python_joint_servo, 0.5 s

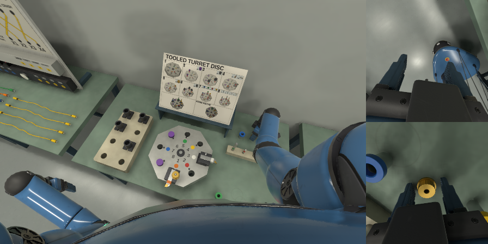R joints 40 28 45 0 -73 -78, 461 -537 818, 0 0 -100, 61 -79 0, 51. L joints 49 1 104 0 -105 -35, 314 487 932, 0 0 -100, 25 -97 0, 74. Torso joints 807. Base. Head -11 58. Camera 98 -14 1718, 52 -10 -85, -20 -98 0
right.servo_j([0.703, 0.497, 0.777, 0.003, -1.274, -1.361])
right.gripper.move(0.051)
left.servo_j([0.860, 0.012, 1.822, 0.000, -1.828, -0.606])
left.gripper.move(0.074)
torso.move(0.807)
base.move(0.000, 0.000, 0.000)
head.move(-0.199, 1.016)

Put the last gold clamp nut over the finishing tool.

right.servo_j([0.704, 0.494, 0.784, 0.003, -1.278, -1.361])
right.gripper.move(0.022)
head.move(-0.197, 1.016)
